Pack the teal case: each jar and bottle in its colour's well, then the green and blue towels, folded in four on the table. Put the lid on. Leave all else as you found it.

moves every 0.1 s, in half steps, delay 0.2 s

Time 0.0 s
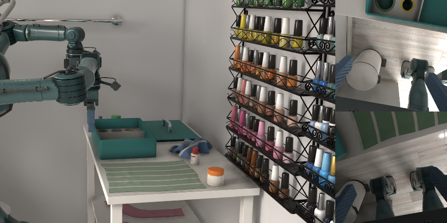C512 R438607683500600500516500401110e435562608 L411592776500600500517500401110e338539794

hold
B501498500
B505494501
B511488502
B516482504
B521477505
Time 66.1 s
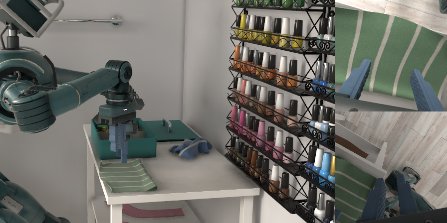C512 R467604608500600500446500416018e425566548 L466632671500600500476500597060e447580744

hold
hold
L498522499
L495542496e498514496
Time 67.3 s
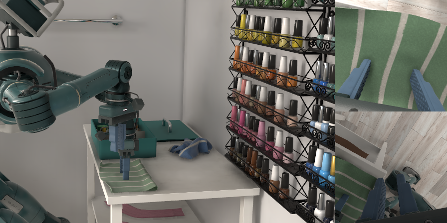C512 R467604608500600500446500416018e425566548 L468645668500600499479501598060e446585740

L500506500500500500490
L500508500500500500490
L500508500500500500490
L500510500500500500490
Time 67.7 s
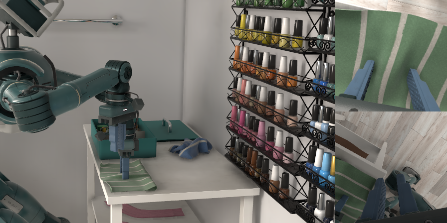C512 R467604608500600500446500416018e425566548 L468645668500600500479500598047e446585740

L502510501500500500490
L500510503500500500490
L499508502500500500490
L499506502499500502490
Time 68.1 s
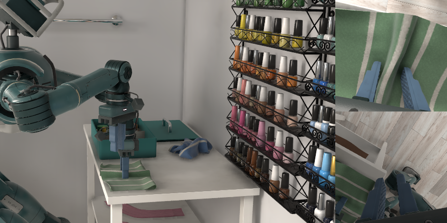C512 R467604608500600500446500416018e425566548 L468645668501600500479500598028e446585740

L500506500499500502490
L502504501500500500491
L499504502500500500493
L499504502500500500494
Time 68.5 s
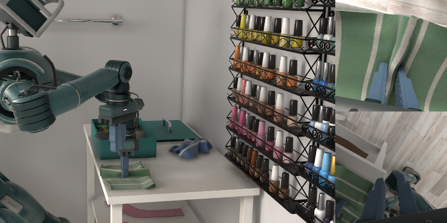C512 R467604608500600500446500416018e425566548 L468645668500600499479501598012e446585740

L500504503502500501495
L500504503502500501495
L499504502500500500495
hold
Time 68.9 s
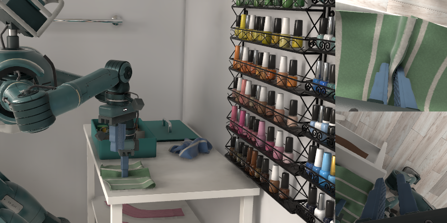C512 R467604608500600500446500416018e425566548 L468645668500600500479500598010e446585740

hold
hold
L505476494
L512448484
L517422475
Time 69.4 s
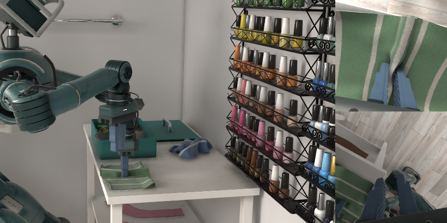C512 R467604608500600500446500416018e425566548 L468645668500600499479501598010e446585740

L518410471
L519402469
L517404468
L517404468e505440458
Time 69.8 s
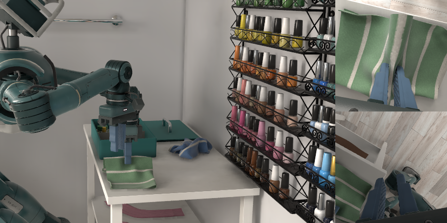C512 R467604608500600500446500416018e425566548 L471629663500600499479501598010e448578735

L516412472
L515444481498500499500
L511486493496500499500
L502534514491500498500
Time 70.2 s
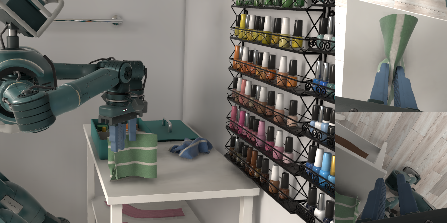C512 R467605608500600500446500416018e425566548 L474611657500600500479500598010e448566726

L495564532490500497500
L490570548487500497500
L487564556487500497500
L486558557487500497500
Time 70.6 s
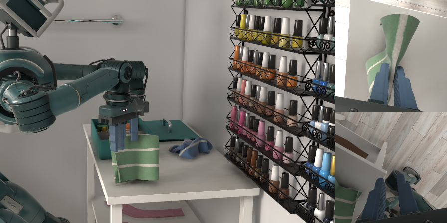C512 R467604608500600500446500416018e425566548 L476613658502600494479506598010e448570731

L486558560487500497500
L486556560487500497500e472538582
L487554559488500499500
L488548554491500498500
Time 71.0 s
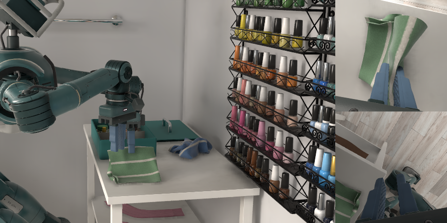C512 R467604608500600501446500416018e425566548 L473627671504599484480517596009e445581750

L489544550494500501500
L490536543497500500500
L491530534
L496518522
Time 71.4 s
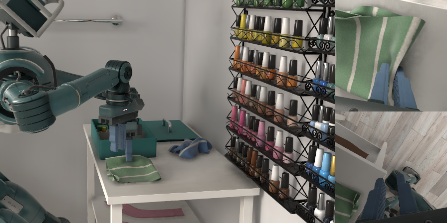C512 R467604608500600501446500416018e425566548 L470637683505597477480524595009e438588765

hold
L500500500500500500500
hold
hold
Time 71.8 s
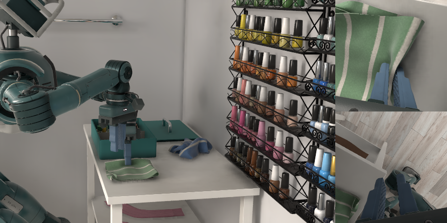C512 R467604608500600500446500416018e425566548 L469641688505597476480524595009e435590770

hold
L500500500500500500513
hold
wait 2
L497502510502500501500
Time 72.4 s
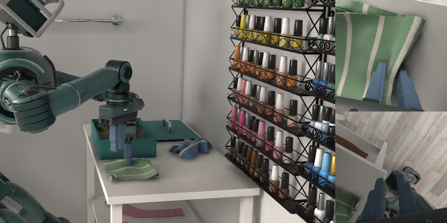C512 R467604608500600500446500416018e425566548 L469641688505597476480525595022e435590770

L493504532504500501500
L492486537513500503540
L494452524526500505540
R501500498 L500442497531500506540
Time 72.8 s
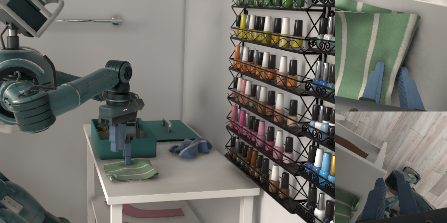C512 R467605608500600500446500416018e425566548 L468642691505597478480523595022e434590772

L508462471524500506538
L509484466515500504500
L503494482
hold
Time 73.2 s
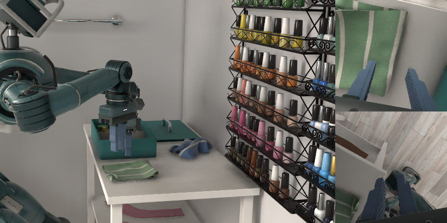C512 R468604608500600500446500416018e425566548 L468633691501600496479504598050e440581764

L500500500
hold
hold
L502520494
L503542490
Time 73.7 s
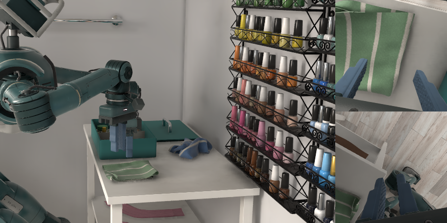C512 R468604608500600500446500416018e425566548 L469632689500600499479501598070e442580760

L503548490
L502544491
L501536496
L500526500
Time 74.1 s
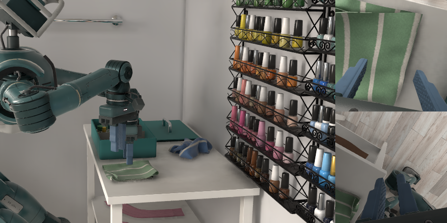C512 R468604608500600500446500416018e425566548 L469639687500600499479501598070e442584758

L500514500
hold
hold
L502506494500500500486
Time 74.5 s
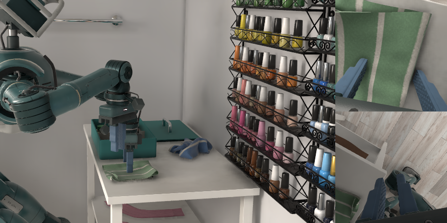C512 R468604608500600500446500416018e425566548 L469644687500600499479502598070e441587758

L503510487500500500472
L502510484
L503510487502500501490e507496485
L501510488503500502490
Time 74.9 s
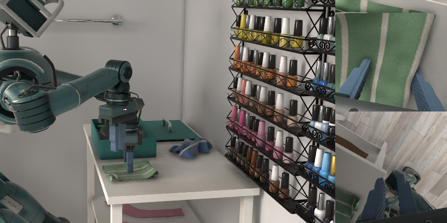C512 R467604608500600500446500416018e425566548 L470645685501600498479502598060e442587757

L501510486502500501490
L501510486502500501490
L501510486502500501490
L501510486502500501490
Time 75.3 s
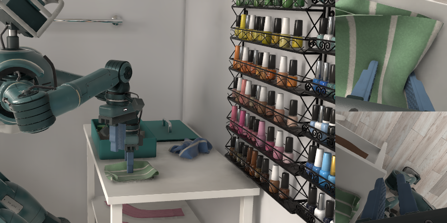C512 R467604608500600500446500416018e425566548 L471645682501600497479503598038e443586754

L501510488503500502490
L500510490502500501490
L500508497502500501490
L499508502502500501491
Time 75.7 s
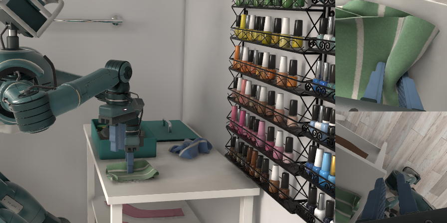C512 R467604608500600500446500416018e425566548 L471644679501600498479502598018e444586750

L499508502502500501494
L497508500502500501495
L497508500500500500495
L499508502500500500495
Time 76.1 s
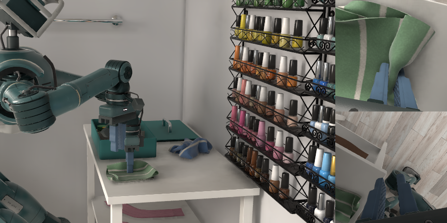C512 R467604608500600500446500416018e425566548 L471644679501600498479502598010e444586750

L499508502502500501495
hold
hold
L498478503
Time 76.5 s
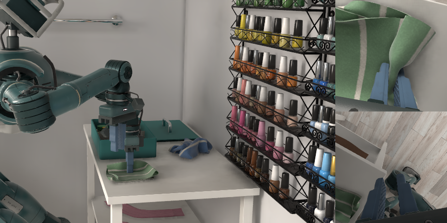C512 R467604608500600500446500416018e425566548 L471644678501600499479502598009e444586750

L498446506
L499416507
L497398510
L497394518
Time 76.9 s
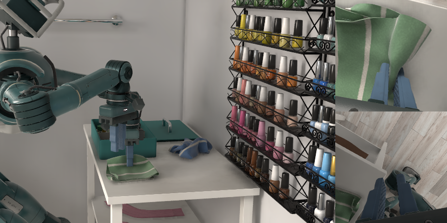C512 R468604608500600500446500416018e425566548 L471637679501600499479501598009e444584751

L496396528
L494402541e494442531
L492404552e487424540
L492412562e478428551
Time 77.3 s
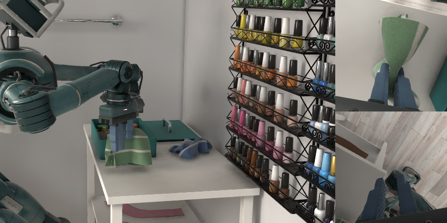C512 R468604608500600500446500416018e425566548 L470614684501600499479501598009e445573754

L492420569502498501500e469432557
L489434580e461438561
L486452590e450448568
L487472599e445476574
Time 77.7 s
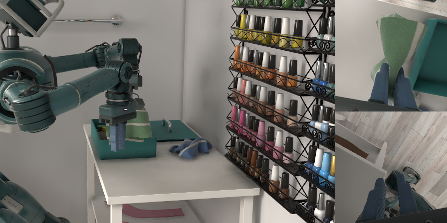C512 R468604608500600500446500416018e425566548 L469597696501600499479501598009e440557765

L487490601e444498573
L488518594
L489544580
L493570548
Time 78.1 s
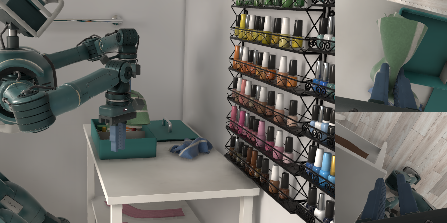C512 R468604608500600501446500416018e425566548 L466590720501600499478501598009e428551781

L498588522500500500500
L497592518496500499500
L494586524490500497500
L492580537485500496500
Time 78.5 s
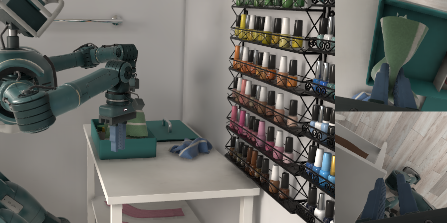C512 R468604608500600501446500416018e425566548 L465607730500600499478501598009e421560791

L490574545482500497500
L488566551481500495500
L487562553481500495500
L488558551485500496500
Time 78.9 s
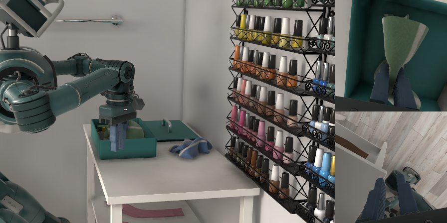C512 R468604608500600501446500416018e425566548 L463624738502599487479513597009e411571798

L489552550488500496500
L491544544491500498500
L493534535494498498500
L495518519
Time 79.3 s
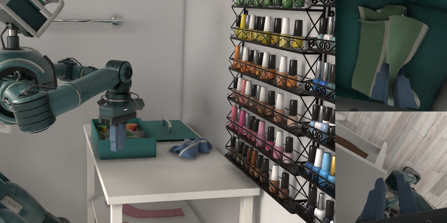C512 R468604608500600501446500416018e425566548 L460636750505597476479524595009e396576805

L498504506500500500500
hold
hold
hold
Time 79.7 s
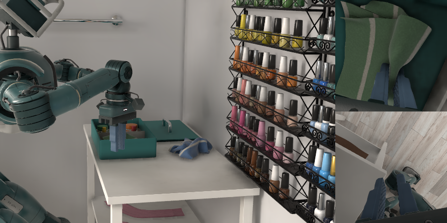C512 R468604608500600500446500416018e425566548 L459639753506597474479526594009e392577806

R508506529502510501512 L500500500500500500517
R517512559502520504500 L499500504
R522516583504530505500 L496506522503500500500
R525518595506538505500e579498551 L491502538509500502500
R526520601509544505500 L490472535516500505500
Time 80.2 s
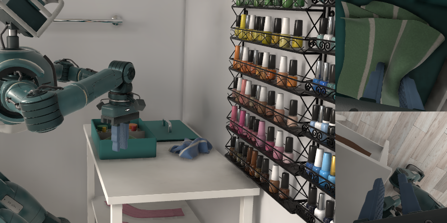C512 R469606614499600501440500420027e431566551 L459639753506597475479526594025e392577806

R527518599512550504500 L496438522524500506508
R526518596513552503500 L501412508528500506500
R528518595513550503500 L512408501526498505500e548466487
R528518595513552503500 L548432507518494499500e558470481
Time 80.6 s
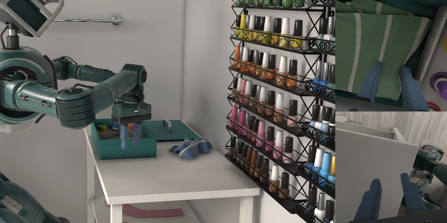C512 R475610636496600508417501444030e448567563 L458633760503599486479515597034e391574807

R528518595513552503500e542506553 L584466519509488495500
R528516595513552503500 L602488526504482488500
R529514593513552503500 L606496526504480485500
R529514593514552501500 L609500526502480484500
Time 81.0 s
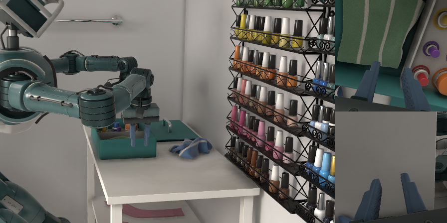C512 R481614657499598518402502479030e459569575 L468619762504600500474501596034e402569803

R532512593514552498500 L610502527503480482500
R532508593512552497500 L608506528505480484500
R531504590512552494500 L604514525505482484500
R533502591512552491500 L594538522504486488500e549510457
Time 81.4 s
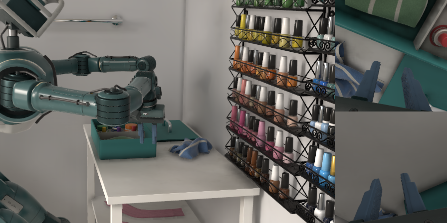C512 R488617677506596527402501519030e467571590 L491618768514599504459502591034e414569796

R533500589510552490500 L575560520503490492500
R533500591510552490500 L555566514502494494500
R534500590510552490500 L532558507
R534498587510550490500 L515534504
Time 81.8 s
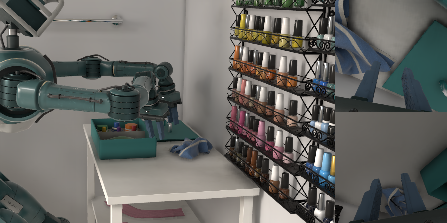C512 R494617697522593529417503555030e472571607 L511625773521597509450503586034e426572786

R533500589510550490500
R533508591510546490500
R533520594507540491500
R533534591505528494500
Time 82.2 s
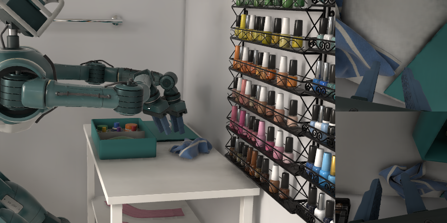C512 R502618717537590524444502582030e473572629 L515633774522597509449504586034e429576783

R528542585504516495500
R523544568502508497500
R518536549
R510520526
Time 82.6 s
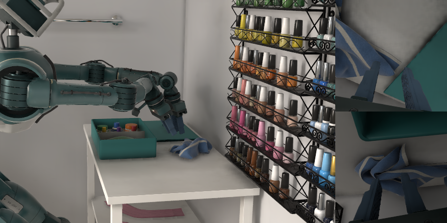C512 R508625737545587518463500593030e465575654 L515633774522597509449504586034e429576783

R505506506
R504500498
hold
R501502498 L500506500
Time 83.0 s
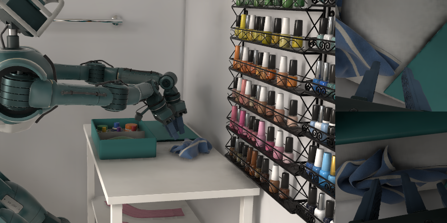C512 R510630744546587518465500594030e460577664 L515633774523597509449504586034e429576783

R500518497 L500526500
R497536498 L500546500
R497540498 L503548500
R498536496 L509536502
